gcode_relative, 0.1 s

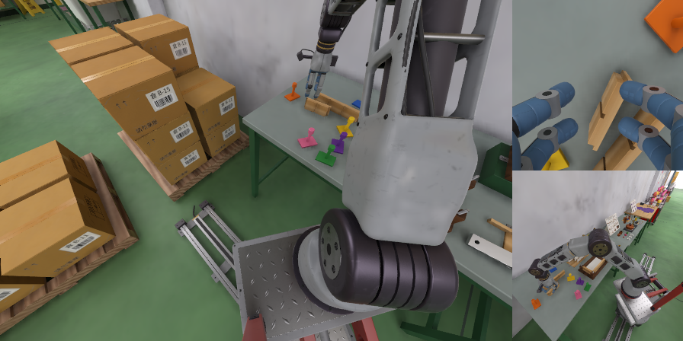R 908 -197 109, 1 1 -100, 91 -41 0, 38, tips 18 -27 147, 18 27 147, -18 27 147, -18 -27 147. Base. Camera 292 175 520, 54 -12 -83, -21 -98 0

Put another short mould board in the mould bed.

G91 G1 X-1.3 Y-10.9 Z-7.6 A-0.1 B0.0 C-5.9 S38.0
